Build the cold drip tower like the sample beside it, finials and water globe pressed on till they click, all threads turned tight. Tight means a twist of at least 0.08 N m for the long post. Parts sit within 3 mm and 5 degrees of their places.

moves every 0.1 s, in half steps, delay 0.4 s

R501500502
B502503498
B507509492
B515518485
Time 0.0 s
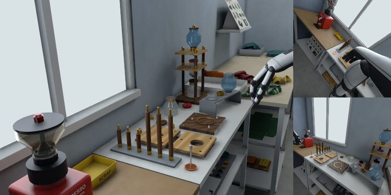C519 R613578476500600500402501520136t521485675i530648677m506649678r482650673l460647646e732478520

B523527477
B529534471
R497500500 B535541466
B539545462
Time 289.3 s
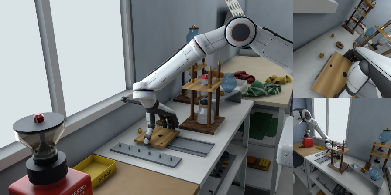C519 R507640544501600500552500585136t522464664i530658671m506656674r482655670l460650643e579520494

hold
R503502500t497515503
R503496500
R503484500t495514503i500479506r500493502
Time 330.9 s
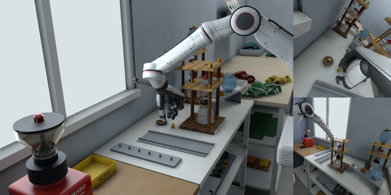C519 R523628569499600500562501578037t521537677i533595678m509596678r486557594l470555584e589511505

R502498499
R502502499t500503500i501496500m500497500
R502510499t500505500i501494500m500495500
R502518499t500505500i500494500m500495500
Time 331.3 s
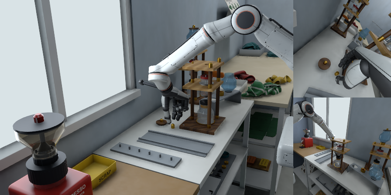C519 R527631572500600500564500577037t521537677i533595678m509596678r486557594l470555584e589511507

R502522499t500505500i500494500m500494500
R502522499t500504500i500494500m500494500
R503520500t500504500i500494500m500494500
R503516500t500504500i500494500m500494500
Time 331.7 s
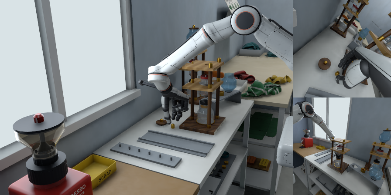C519 R527632572500600500564500577033t522539677i534593678m509595678r486557594l470555584e589512507

Rt500505500i500494500m500494500
R502500499t500505500i500493500m500494500
Rt499505500i500493500m500494500
Rt500503499i499497499m500498499
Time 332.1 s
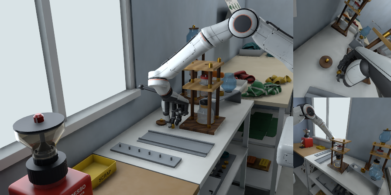C519 R527637572500600500564500577018t522545677i534584678m509586678r486557594l470555584e587514508

R503500500t501509497i498496498m500497498r500500497l500500498
Rt502515495i498495497m500494496r500500496l501501496
Rt502516495i498493497r500500496
Rr500500496l501501496
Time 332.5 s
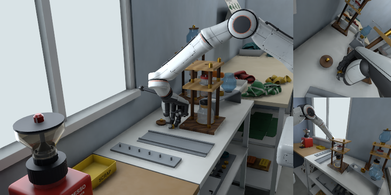C519 R527638572500600500564500577009t522549677i534578679m509580679r486557594l470555584e587515508

R502492499t501514496r500500496l501501497
R502480499r500501496l501501497
R490464488r500501496l500501497
R470450465
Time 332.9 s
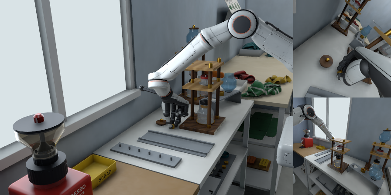C519 R527639572500600500564500577007t522550676i534578678m509580678r486557590l470556581e587515508

R452442444r500501496l500501497
R445438434
R442436431r500501497l500501497
R439436431r499502498
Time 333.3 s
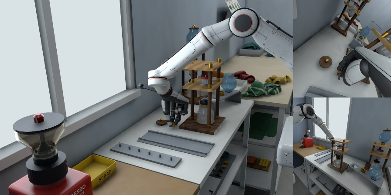C519 R526635571500600500564500577007t522551676i534578678m509580678r486558585l470558577e588513507

R439438431497502500500
R441440430
R443438433r500501499
R443432436
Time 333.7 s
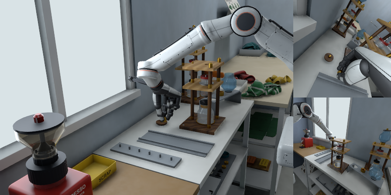C519 R514622558500600501564499577007t522551676i534578678m509580678r486559582l469559574e586512500

R453426448
R466410464498502501500
R491402492
R521408529
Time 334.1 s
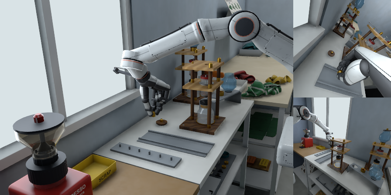C519 R501608542500600500565500576007t522551676i534578678m509580678r486560580l469559572e581516493

R544418557500500500500
R558428572500502500500
R562440574
R564444577
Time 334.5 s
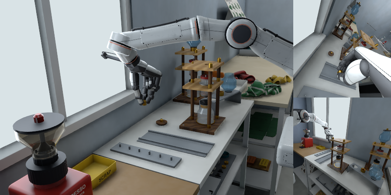C519 R493589533500600500566500576007t522551676i534578678m509580678r486561580l469559572e578520490

R564444577
R564444577
R564444577
R563446575502502499500
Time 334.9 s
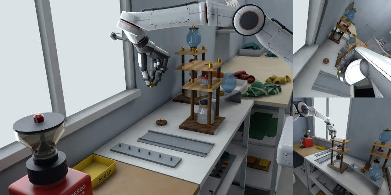C519 R504574548500600500566500575007t522551676i534578678m509580678r486561580l469559572e587509495

R563444575
R562446574
R562444574
R562446574
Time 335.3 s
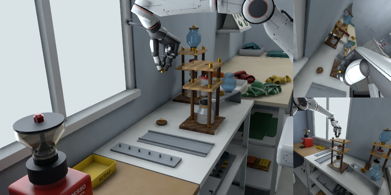C519 R517562565500600499566501575007t522551676i534578678m509580678r486561580l469559572e596501500

R567454567502502499500
R576468557
R574494525
R566530483
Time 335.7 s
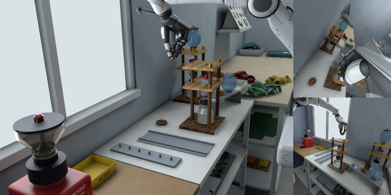C519 R530550582500600499567501575007t522551676i534578678m509580678r486561580l469559572e603497505

R553554460
R532552466502502499500
R518540481
R507520492
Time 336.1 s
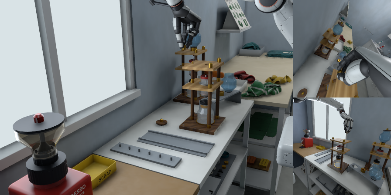C519 R546543594500600499567501574007t522551676i534578678m509580678r486561580l469559572e612492507

hold
hold
hold
hold
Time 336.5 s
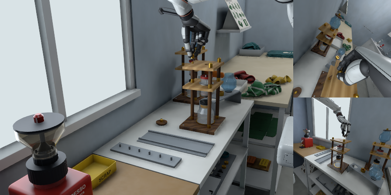C519 R554554588500600500568500574007t522551676i534578678m509580678r486561580l469559572e621486501

hold
R504498499i499493497m499493496
hold
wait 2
R502500499
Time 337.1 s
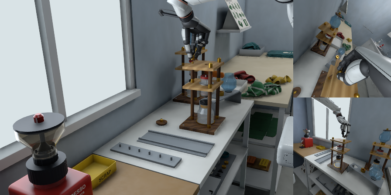C519 R554555587500600500568500574007t522551676i534578678m509580678r486561580l469559572e620486501

R499502498
R499504498
R502504499
hold
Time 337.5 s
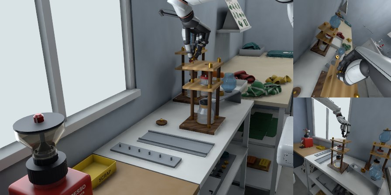C519 R554555587500600500568500574006t522551676i534577678m509580677r486561580l469559572e621486501

hold
hold
hold
R503500500
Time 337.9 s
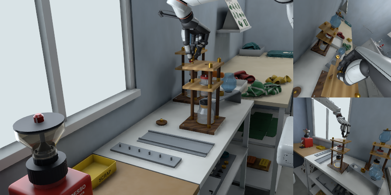C519 R553556587501600500568500574006t522551676i534577678m509580677r486561580l469559572e620486501

hold
R503498500
R503498500
R503504500
R502510499
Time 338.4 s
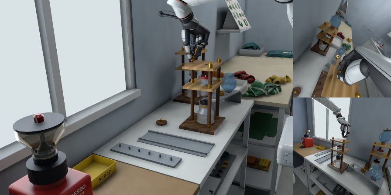C519 R554556587500600500568500574006t522551676i534577678m509580677r486561580l469559572e620486501

R502512499
R502510499
R502506499
hold
hold
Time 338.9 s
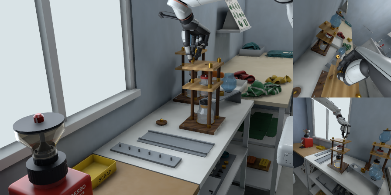C519 R554558588500600500568500574006t522551676i534577678m509580677r486561580l469559572e620486501

Rt501507498i499497499m500497499
R503500497t501500500i500499500m500499500
Rt500499500i500501500m500501500
R502496499t500498500i500502500m500502500
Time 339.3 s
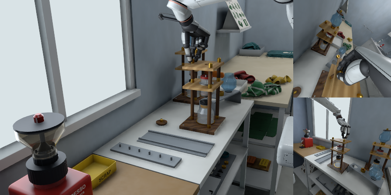C519 R553559587500600500568500574006t522551676i534577678m509580677r486561580l469559572e620486501

R503486497t500498500i500502500m500502500
R505474496t500498500i500503500m500503500
R505478496t500495500i500508500m500506500r500499502l501498504
R503492497t500497500i499508500m500505500r500497509l500498504
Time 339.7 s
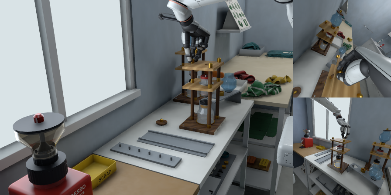C519 R553559587500600500568500574009t522549677i535578678m509581678r486561580l469559572e620486501

Rl501498508
Rr500499504l501498506
Rt500504500i500497500m500497500r500499507l501499508
R502500499t500506500i500495500m500495500
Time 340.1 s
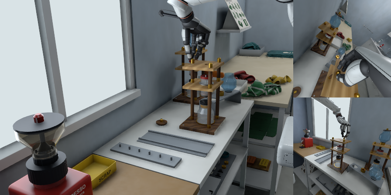C519 R554556587500600500568500574018t522545677i534584678m509586678r486560581l469558574e621486501

Ri500495500
R503500500t499505500i500495500m500495500
R504500499t499504500i500495500m500495500
R503502497t500504500i500495500m500495500
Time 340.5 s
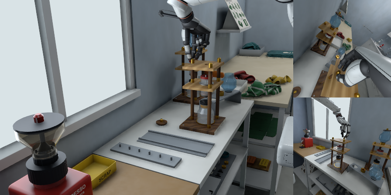C519 R554556587500600500568500574018t522546677i534586678m509586678r486557591l470556583e620486501

Rt500505500i500494500m500495500
R502500499t500505500i500494500m500495500
R503502500t500501500i500499500m500499500
R503504500t501506497i499497498m500498498r500501498l500500498
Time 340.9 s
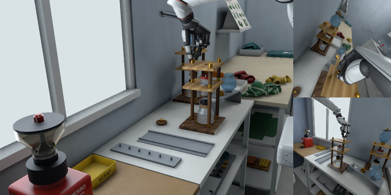C519 R554556587500600500568500574006t521553677i534580678m509580678r486557594l470556585e620486501

R502506499r500501497l500500497
R502512499t501508498i499495499m500496499r500501497l500500497
R502518499r500500497l501500498
R503522497m500496499
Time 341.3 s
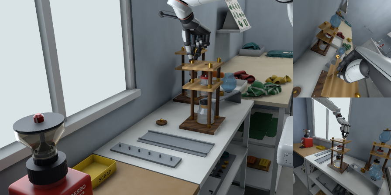C519 R554557587500600500568500574000t521555677i534576679m509576678r486557594l470556585e620486501

R502528499
R502528499
hold
hold
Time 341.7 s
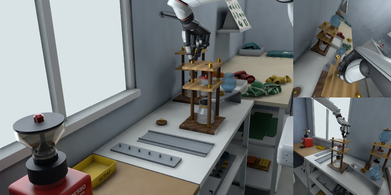C519 R554557587500600501568499574000t521555677i534575679m509576678r486558590l470556582e620486501

R502530499
R502532499
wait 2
R500524497t501504499i499500500m500501500
R500516497t500487501i501516502m501516502r500500502l500500501
R502508499t500469501i501530501m501529501r500500503l500500503
R503498500t500463500i501532500m500534500
R503480500t500474499i499526498m500525499r500500503
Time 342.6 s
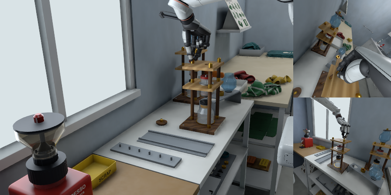C519 R554557587500600501568499574000t521555677i534575679m509576678r486557590l470556581e621486501

R506476501t500489499i499513498m500512499
R520466515i499506499
R539456533500498500500
R561464554
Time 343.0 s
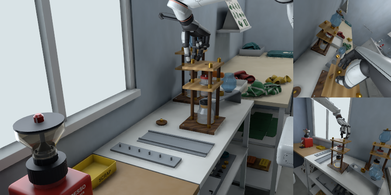C519 R554558587501600500568500574052t521529678i535602680m509603679r486557592l470556584e620486501

R575484568501498502500
R579504573500496500500
R578514571
R577524567
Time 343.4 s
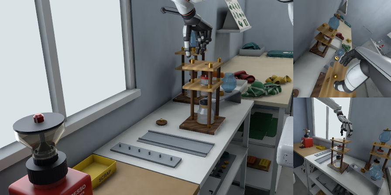C519 R558551591501600500567500574076t521518677i534615678m509615678r486557594l470556584e622485501

R577534567503500500500
R575538565503498500500
R575540565
R575540565
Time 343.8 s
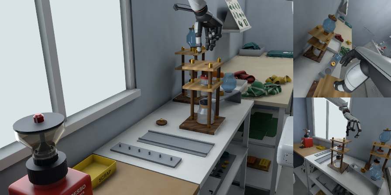C519 R574551606500600499566501576076t521518677i534615678m509615678r486557594l470556584e628484504

R575542565
R570544564
R568548566503498500500
R563552565
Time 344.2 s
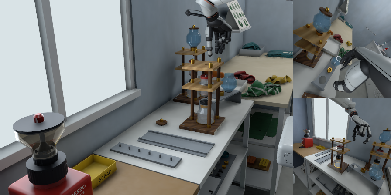C519 R590559621500600499565501576076t521518677i534615678m509615678r486557594l470556584e632485509

R561556566
R556562563
R551566557
R529560533
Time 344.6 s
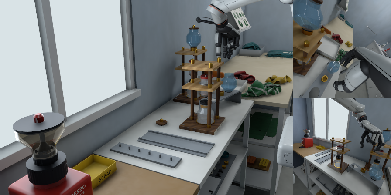C519 R606569636500600499564501577076t521518677i534615678m509615678r486557594l470556584e634488517

R508548509
R497526497
hold
hold
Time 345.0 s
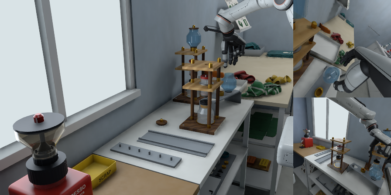C519 R618582651500600498564502577076t521518677i534615678m509615678r486557594l470556584e636494528

R500498497502500499500
hold
hold
hold
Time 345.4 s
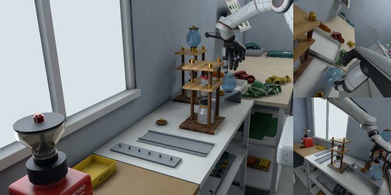C519 R619589652500600499564501577076t521518677i534615678m509615678r486557594l470556584e635495530

hold
hold
R500498497
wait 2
R499508496t500506500i500495500m500495500
R498518494
R499524496t500506500i500495500m500495500
R500522497t500504500i500495500m500495500
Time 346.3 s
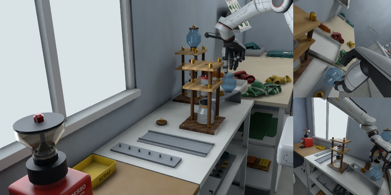C519 R619589652500600500564500577076t521518677i534615678m509615678r486557594l470556584e635495530

R500520497t500504500i500495500m500495500
R500514497t500504500i500495500m500495500
R500508497t500504500i500495500m500495500
Rt500505500i500495500m500495500
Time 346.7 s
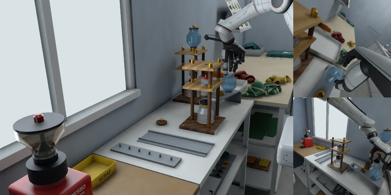C519 R619593652500600500564500577065t521523677i534610678m509610678r486557594l470556584e635496531

Rt500505500i500495500m500495500
Rt500500499i500495500m500501500
Rt500505499i500498499m500498499r500500499
Rt501514497i499495499m499494498r500500496l500500497
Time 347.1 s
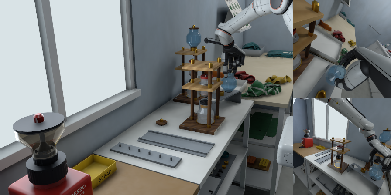C519 R619597652500600500564500577054t521528677i534604678m509604678r486557594l470556584e634497532

R500494497t502523495i499491498m499490497l501500496
R500476497t502523495i498489498m499489497r500500496
R501456494i499488498m500489497r500500496l501501496
R492438483500496500500r499500496
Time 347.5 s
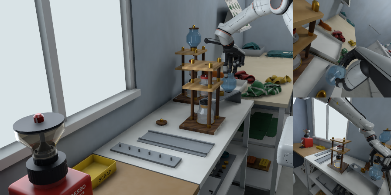C519 R619597652500600500564500577051t521529677i534600678m509602678r486557594l470556584e634497532

R481430469500490500500m500489497r499500496l501501497
R465432456500488500500r500501496l500501497
R450442448500488500500
R439478446t501522495r500501496l500501497
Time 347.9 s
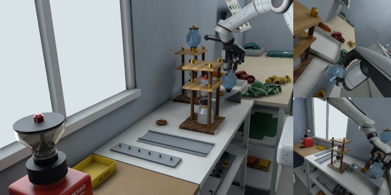C519 R618591651500600500564500577047t522532676i534600678m509601678r486557588l470557579e635496530

R438512455498496501500
R460534473i498489497r499501497l500501497
R487536490
R500522497r499502498
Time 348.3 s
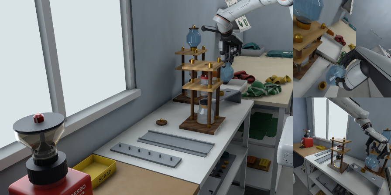C519 R609578642500600501557499582047t522532676i534600678m509600678r486558584l470558576e636489520

hold
R503498497500500500500
Rr500502499
hold
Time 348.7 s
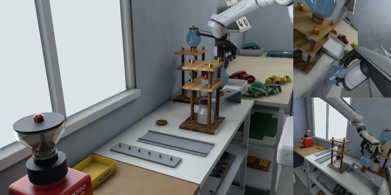C519 R602585637500600500556500583047t521532676i534600678m509600678r486559580l469559573e633489519

R505500496
R506502495
R506502495
R502502496
